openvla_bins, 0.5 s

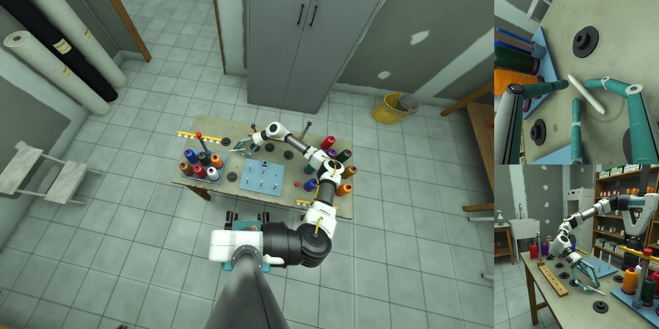R -63 -101 1122, -78 32 54, 61 21 76, 31, tips 0 -22 200, 20 11 199, -19 11 199. Base. Camera 1037, 0 -36 -93

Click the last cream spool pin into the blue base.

130 130 134 128 128 128 25 128 136 128 123 125 128 133 125 129 128 128 128
